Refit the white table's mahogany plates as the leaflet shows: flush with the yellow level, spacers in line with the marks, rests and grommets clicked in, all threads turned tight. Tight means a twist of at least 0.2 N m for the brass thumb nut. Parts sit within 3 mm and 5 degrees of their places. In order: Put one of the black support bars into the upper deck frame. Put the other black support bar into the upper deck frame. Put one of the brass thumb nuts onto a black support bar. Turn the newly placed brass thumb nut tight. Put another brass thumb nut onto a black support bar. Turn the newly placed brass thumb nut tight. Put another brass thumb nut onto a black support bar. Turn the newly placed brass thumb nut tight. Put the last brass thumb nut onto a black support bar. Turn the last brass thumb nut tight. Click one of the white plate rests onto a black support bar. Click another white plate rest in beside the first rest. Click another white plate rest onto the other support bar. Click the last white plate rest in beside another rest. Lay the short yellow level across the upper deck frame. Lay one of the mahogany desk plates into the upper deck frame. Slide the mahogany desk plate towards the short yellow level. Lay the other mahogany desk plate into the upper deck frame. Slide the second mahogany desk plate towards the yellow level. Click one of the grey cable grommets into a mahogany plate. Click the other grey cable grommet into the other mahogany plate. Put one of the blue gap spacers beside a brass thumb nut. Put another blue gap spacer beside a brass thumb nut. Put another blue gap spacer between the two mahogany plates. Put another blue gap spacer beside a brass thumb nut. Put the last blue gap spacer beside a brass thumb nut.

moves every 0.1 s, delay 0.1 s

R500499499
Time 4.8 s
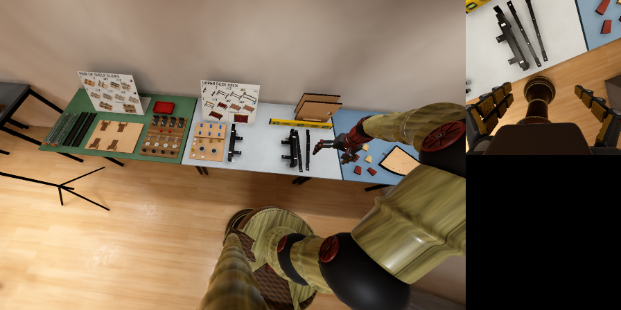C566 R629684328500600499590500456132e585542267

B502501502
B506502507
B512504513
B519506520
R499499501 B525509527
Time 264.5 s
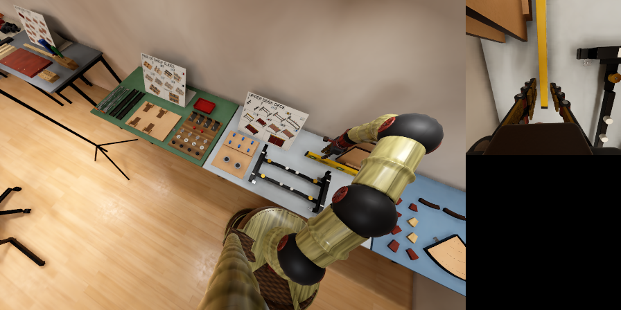C566 R658735353504600508457509410032e614582298

R534507482
R542509479501500500500
R546510478
R542509479
R534507482
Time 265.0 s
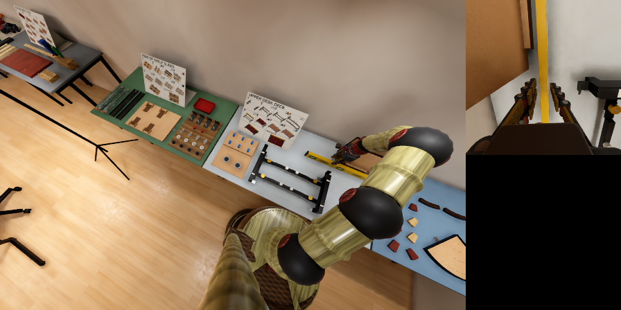C566 R677740344503600509457509410032e624588293

R524505487
R517502492
R508500495
hold
hold
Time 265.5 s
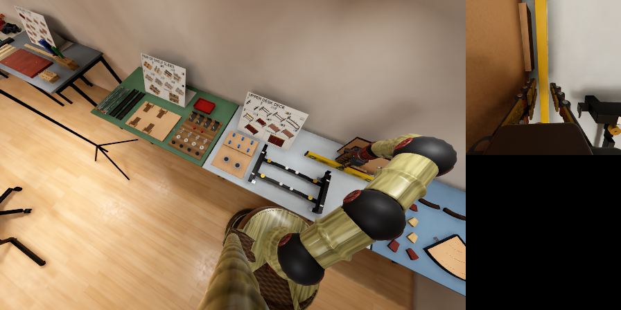C566 R687743339503600509457509410032e631594289

hold
hold
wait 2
R499506500
R499514501
R498521501
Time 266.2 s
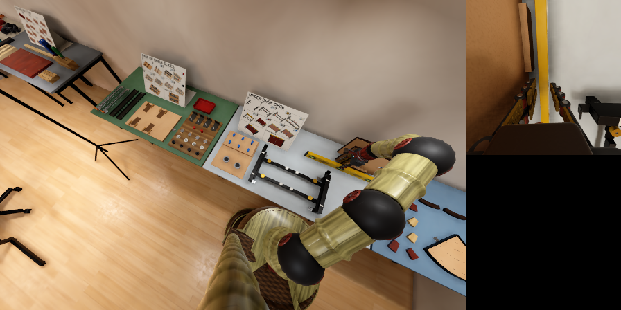C566 R688744340504600509457509410032e632594289

R499521501
R499519501
R499515500
R498508499498500500500
R497501496496500501500
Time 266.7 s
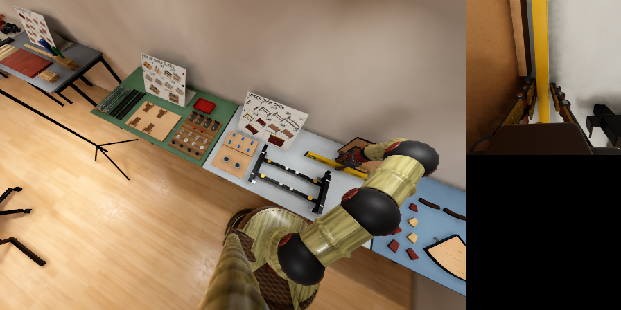C566 R688755340503600508457509410032e633603291

R497498496495500502500
R497498495495500502500
hold
hold
Re497512501
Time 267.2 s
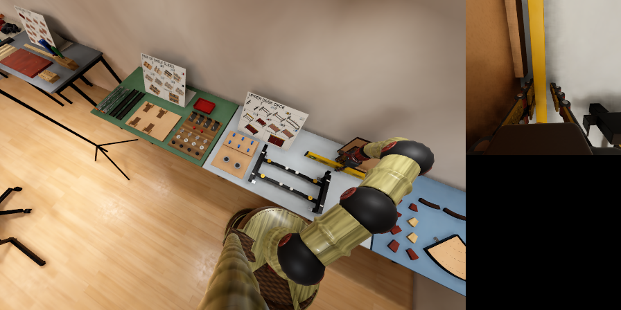C566 R687755338501600501457501410032e633606292

R498498499500500500468
hold
hold
hold
hold
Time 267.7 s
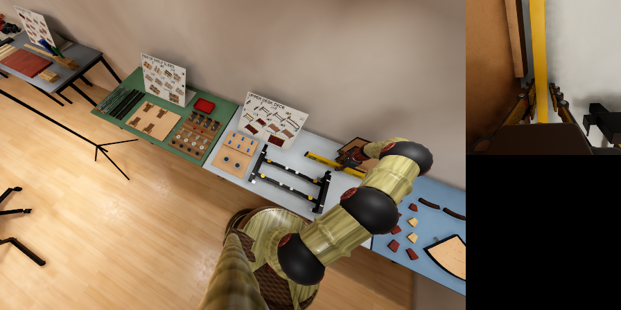C566 R687755338501600501457501410023e633606292

hold
hold
hold
hold
hold
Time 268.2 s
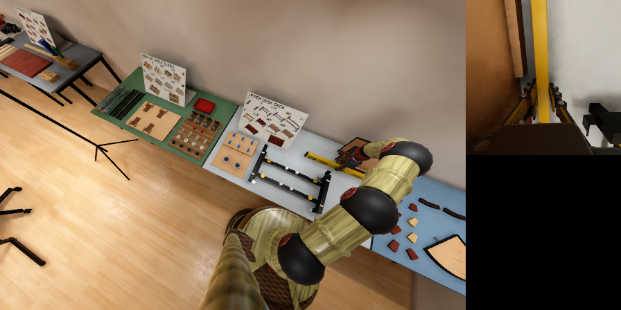C566 R687755338501600501457501410022e633606292

R498489499500500500500
R498477500
R499461501500500500500
R495450501
R477450503499500500500
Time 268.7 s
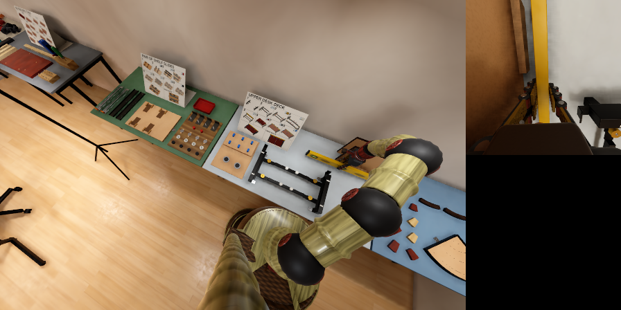C566 R686746338500600501457501410021e631600291

R456456506
R438470509
R431480512
R428489512
R429490512
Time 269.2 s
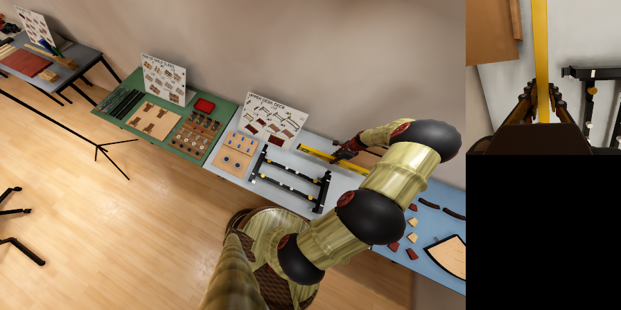C566 R661730342501600500456501410021e617580292

R429490511
R428490511
R430490511500500501500
R433490510
R441491509
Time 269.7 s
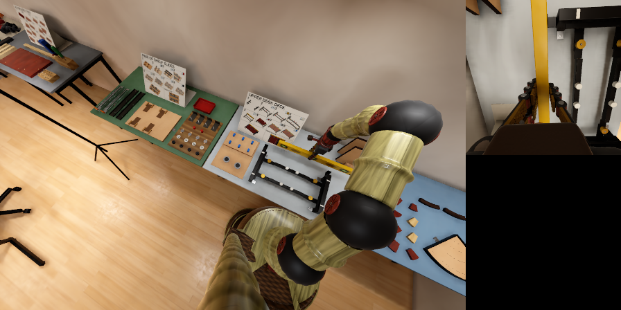C566 R626726348501600500456501410021e598569297

R451493507
R465495505
R477495504
R489496502
hold
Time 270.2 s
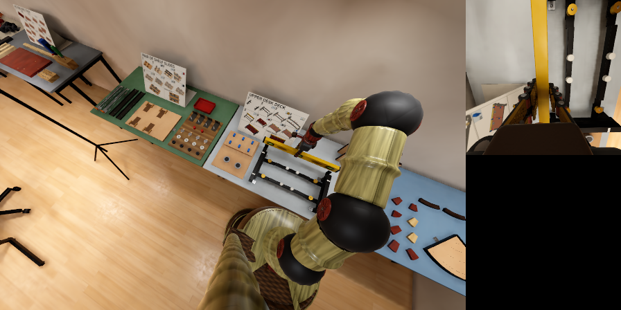C566 R607724351501600500456500410021e586565299

hold
hold
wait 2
R501497498
hold
hold
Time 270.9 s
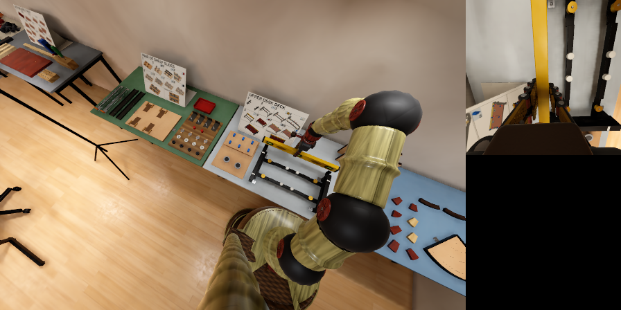C566 R606724351500600500456500410021e585565299

R501497499
hold
hold
hold
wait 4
R500497498502500505500
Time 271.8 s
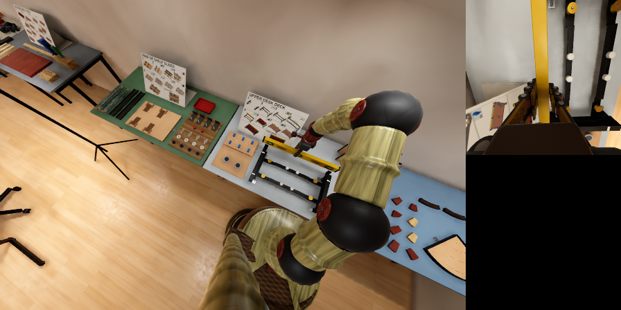C566 R607724351500600500456500410021e585565299

R500497498504500509500
R501498498506500511500
R501498499505500510500
hold
R499497499501501502500
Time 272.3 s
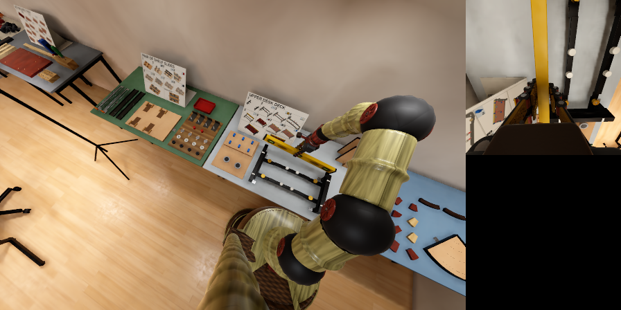C566 R606724352485599507457500410021e590566297

hold
hold
hold
hold
hold
hold
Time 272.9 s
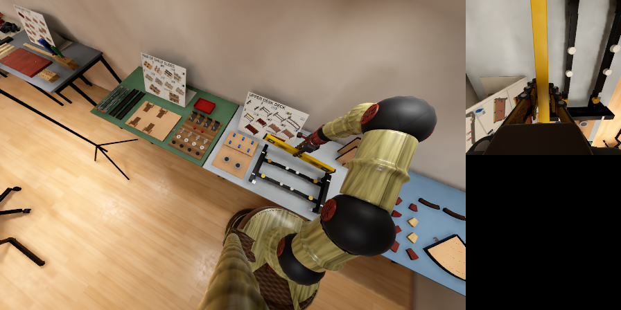C566 R606724352485599507456500410021e591566296

hold
R506502496
R512507494
R515513492
R513516494500501500500
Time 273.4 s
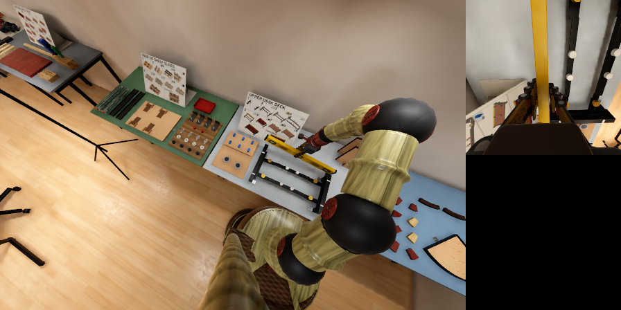C566 R609726350485599507456500410021e593567296

R508517496
R502517497
R499515497
R498513497
R499511498
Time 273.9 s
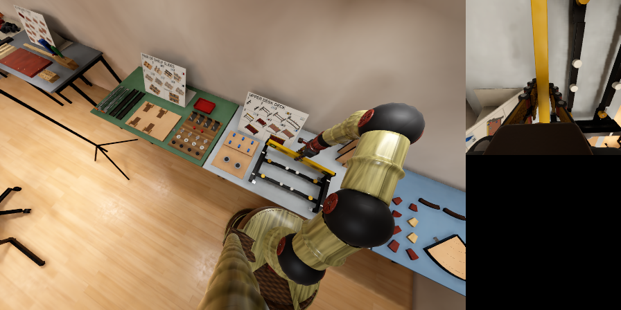C566 R611736349486599507455500411022e596574299

R500510498
R501506498
hold
hold
hold
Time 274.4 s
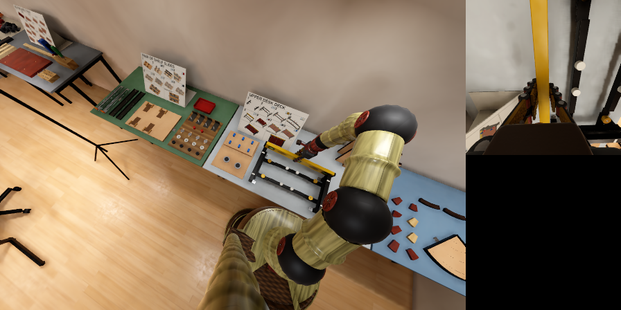C566 R611740349486599507455500411021e597578301

R500498499501500501524
hold
hold
hold
R500498499
hold
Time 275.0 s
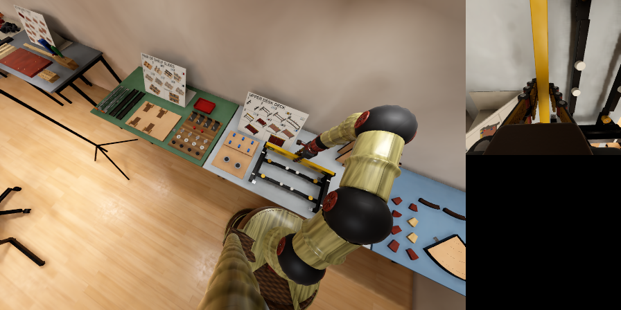C566 R611740349486599507455500411025e597578301

hold
hold
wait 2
R500499499500500500460
R500499499500500500460
R500498499500500500460
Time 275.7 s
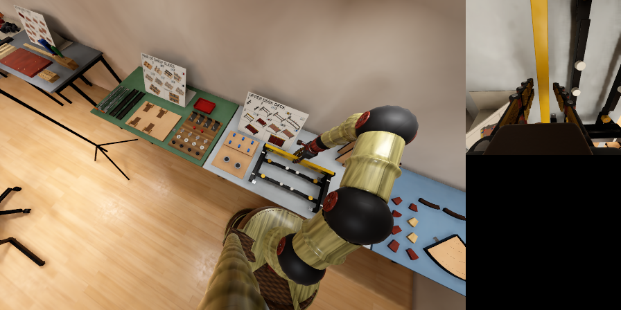C566 R611740349485599507455500411046e598578301

hold
R500498498500500500460
hold
hold
hold
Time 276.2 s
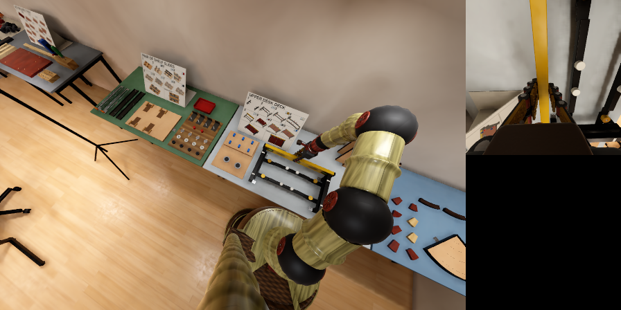C566 R611740349485599507455500411022e598578301

hold
hold
hold
hold
R498499500
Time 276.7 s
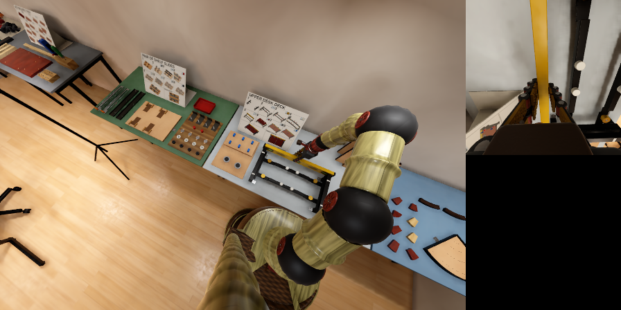C566 R611740349485599507455500410021e598578301

R497498501
hold
hold
hold
hold
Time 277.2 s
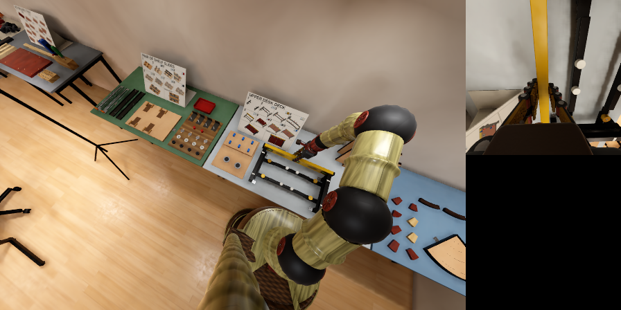C566 R611740349485599507456500410021e597578301

hold
R501499499501500500524
hold
hold
hold
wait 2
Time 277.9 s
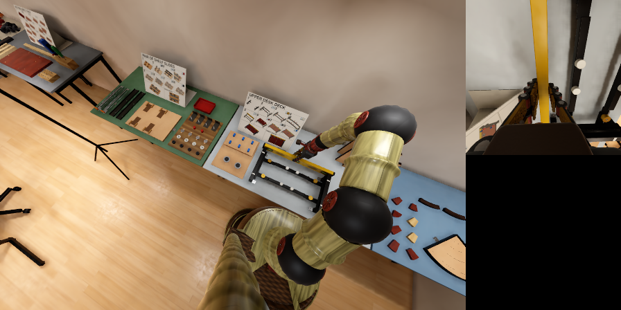C566 R611740350485599507456500410023e597578301

hold
hold
R499498498
hold
hold
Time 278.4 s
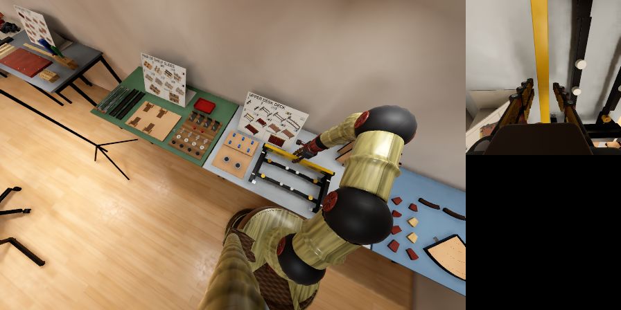C566 R611740349485599508456500410046e597578301

hold
R500488499
R501477499
R505466500500496499500
R509464500500489498500
R518470504500478497500
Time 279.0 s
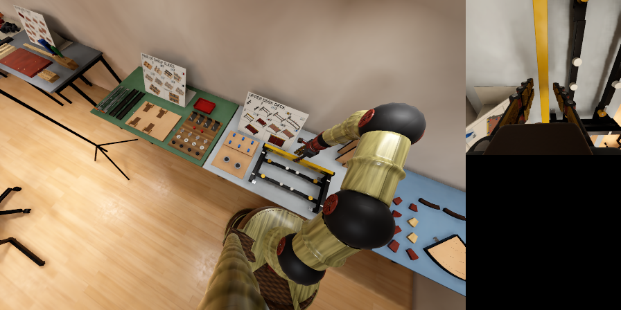C566 R611732349485599507457501410046e596572298

R526481505500469496500
R531488507500464496500
R532488507500463496500
R531487507500463495500
R530486506499463495500
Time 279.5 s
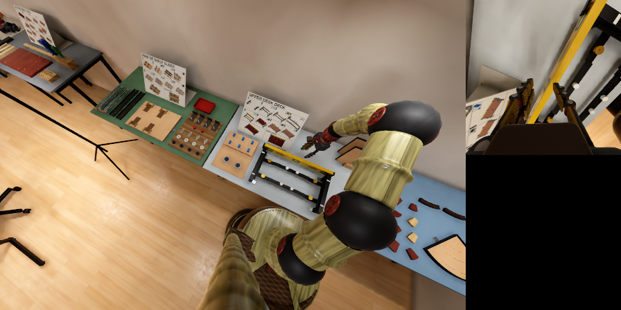C566 R622723353489599502502503400046e598570297

R530486507498463494500
R532486508498464494500
R531488507497464495500
R532487507496464495500
R532486507494464494500
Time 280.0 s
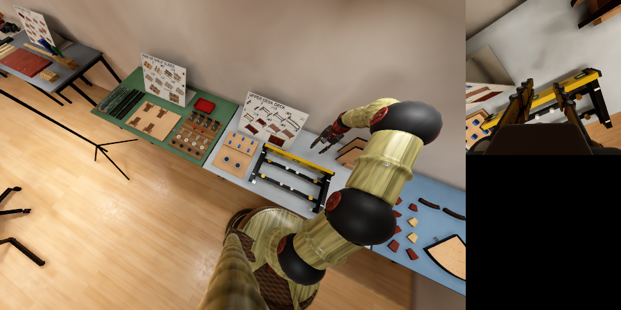C566 R640716357499600495567497426046e601571298

R533486507494464494500
R533486508493464494500
R533486507492465494500
R533486508490465494500
R533486508489465494500
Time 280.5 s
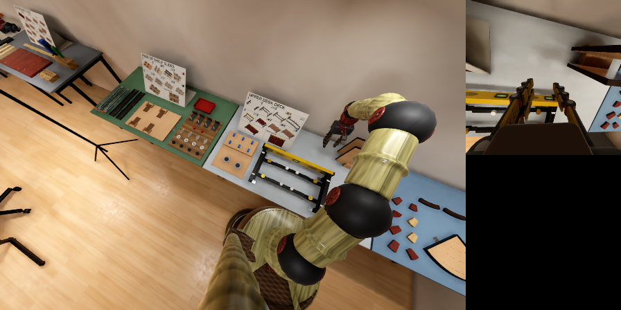C566 R656710361513598487597484482046e603575301

R533485508488465494500
R534485508487466494500
R534485508486467494500
R534486508484467494500
R535485509482468494500
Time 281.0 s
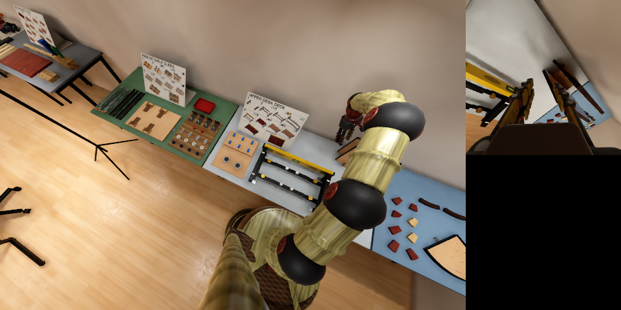C566 R674704366532593480587480545046e605580305

R534485509482470494500
R530486507483474495500
R526487506485478495500
R519491504488483496500
R512493503492488497500
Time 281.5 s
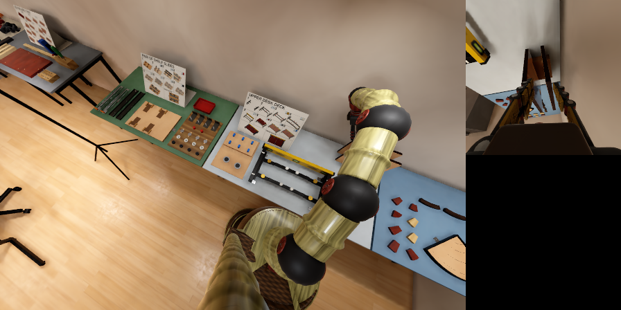C566 R691697370550582474553495585046e607588309

R505496501
hold
R499499498500500499500
R499499498
hold
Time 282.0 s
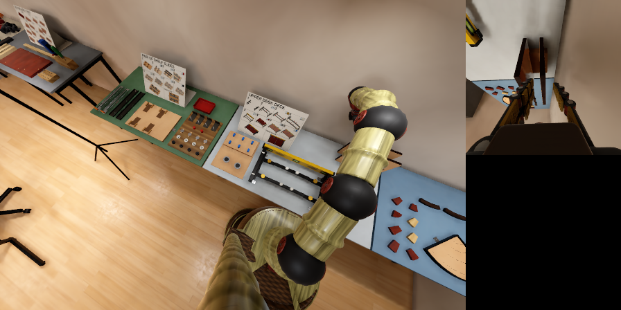C566 R694696371555579473543500590046e607589310

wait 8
R499498498
hold
hold
R499498499
hold
hold
hold
hold
hold
R504506496
R510516493
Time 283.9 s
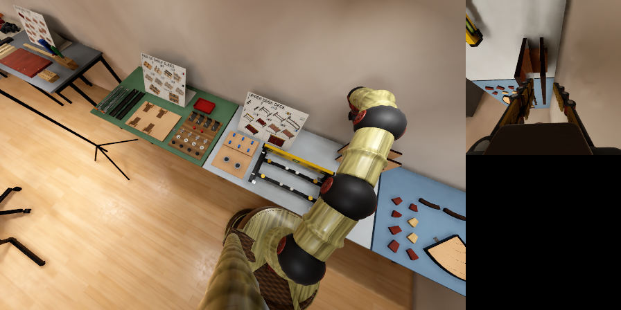C566 R694696371556579473543500590046e607589310

R517528489
R523533487500500501500
R527538485
R528538485500500500500
R525535485
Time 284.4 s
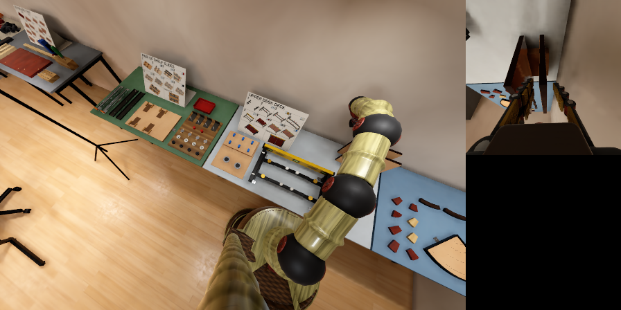C566 R702708367555579473544501590046e614600311

R521529488
R516521490
R511515493
R505506496
hold
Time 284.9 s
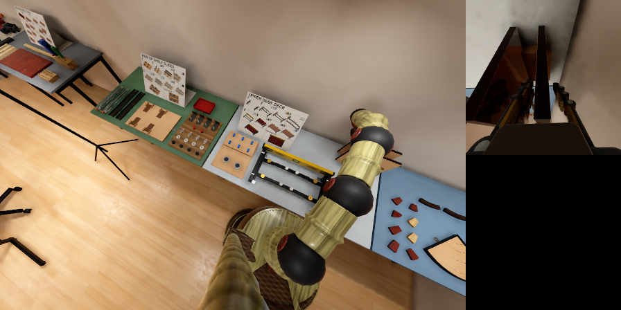C566 R713725361554579472544501590046e620613310

hold
R498498499500500499460
R498498499500500499460
R498498499500500500460
hold
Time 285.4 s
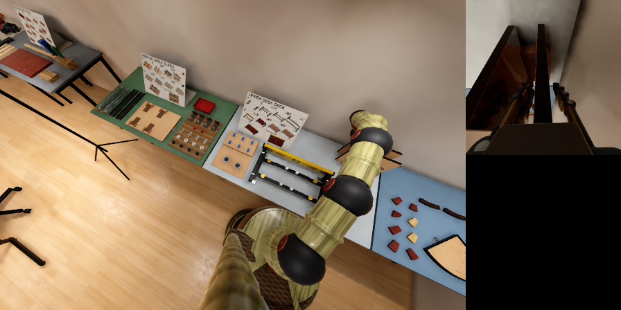C566 R714726361555579472544501590046e620614310

hold
R499498498500500500460
R499498499500500500462
hold
hold
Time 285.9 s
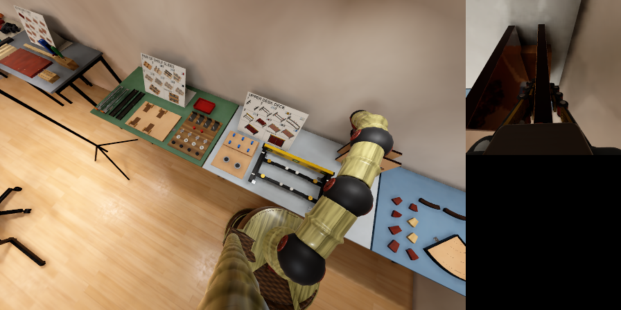C566 R714726361555579472544501590025e621614310

hold
hold
hold
hold
hold
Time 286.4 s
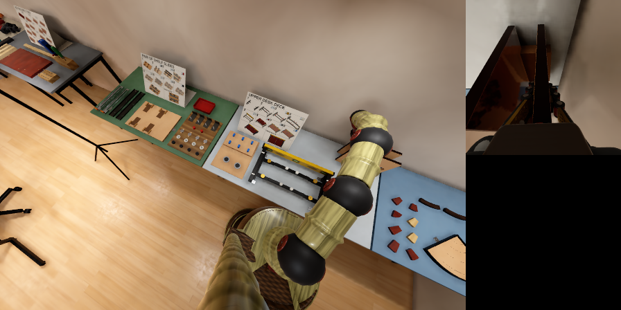C566 R714726361555579472544501590016e620614310

hold
hold
R498497499
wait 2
R498488499
R498478499
R499467499
R498462499
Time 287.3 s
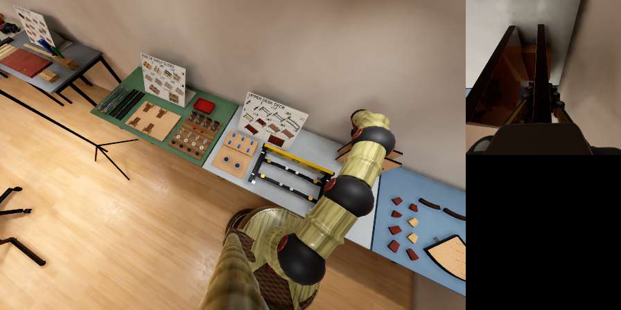C566 R713723361554580473543501590016e620611308

R497460499
R498459500
R498466500
R499475500
R498486499
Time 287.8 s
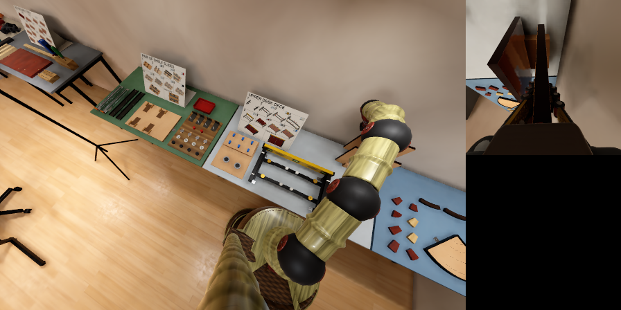C566 R713706361554580473544501590016e618599307

hold
hold
hold
R498496499500500498500 B500501500
B498508500
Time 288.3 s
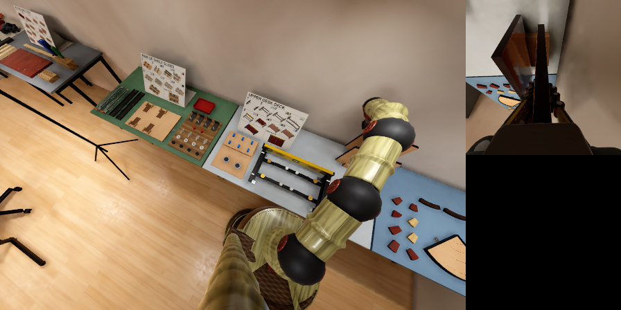C566 R713703361554580473544501590016e618597306

B495520500
B492534500
B490545500
B488552500
B488554500
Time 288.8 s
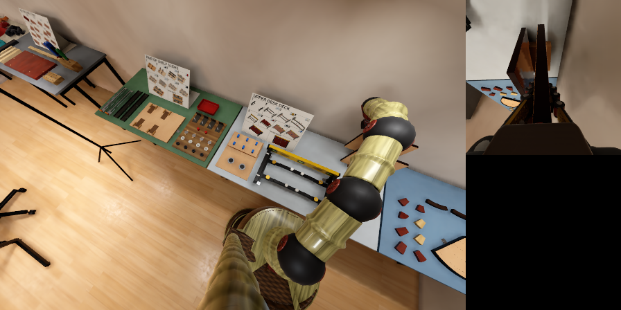C566 R711704362554579473544501590016e614596307

R501498498499500499500 B488552499
R504498498 B490544499
B493532500
B496517501
hold
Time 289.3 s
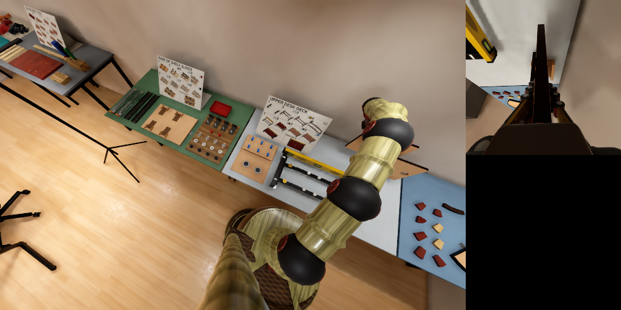C566 R715702361555579472544501590016e620597306

hold
hold
hold
hold
hold
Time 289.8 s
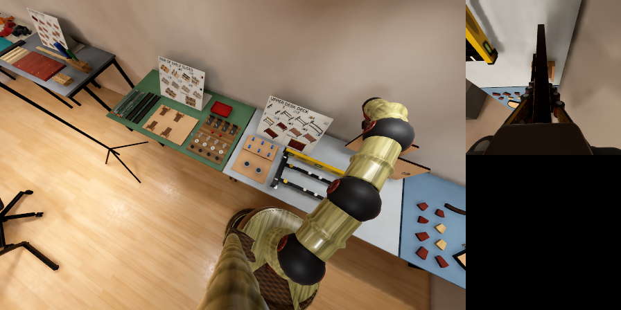C566 R713704361555579473544501590016e617597306

hold
hold
R490493503
R479489509
R466483516
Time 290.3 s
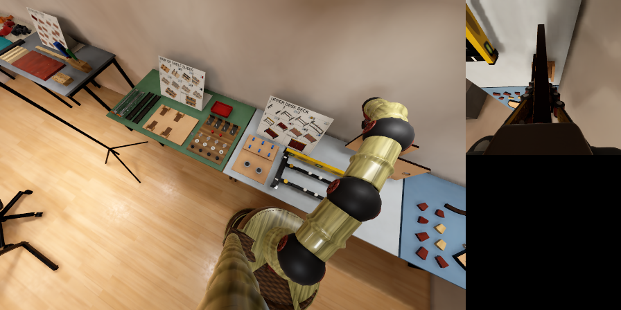C566 R712703361555579472544501590016e617597306

R457479521
R449475524
R445474522
R447477501500504501500
R454481475501510502500
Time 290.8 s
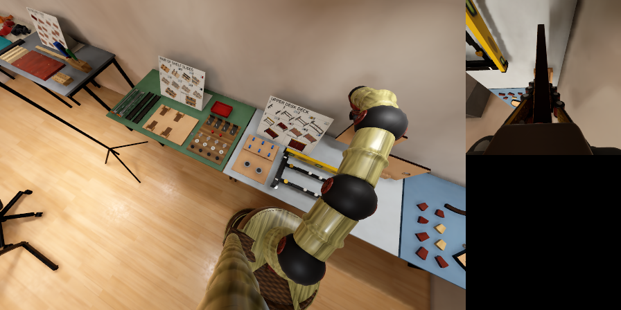C566 R692694371555579473544501590016e605588310

R465486455502518504500
R473490451503525505500
R479495457503531506500
R481497466502533506500
R482498470501535506500
